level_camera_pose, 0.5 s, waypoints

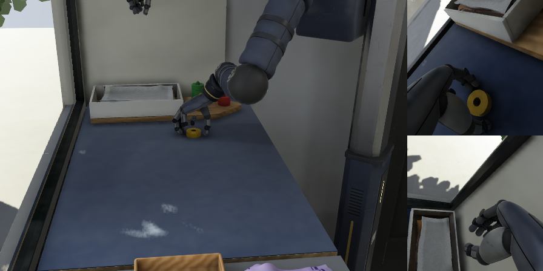R -202 250 1588, 0 100 0, -90 0 44, 20, tips 15 29 124, 21 64 125, 4 65 125, -13 65 121, -28 66 109. L -26 593 1399, 0 100 0, 98 0 -19, 64, tips 15 -7 125, 24 -86 125, 7 -87 126, -10 -41 66, -21 -39 60. Base. Camera 1544, 0 40 92, 100 -1 0
R449563647500600500410500544020t500500500i500500500m500500500r500500500l500500500 L493648600500600500598500481064t500500500i500500500m500500500r500500500l500500500 B500500500

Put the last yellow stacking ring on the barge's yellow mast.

L493648600500600500598500481042t500490500i500512500m500510500
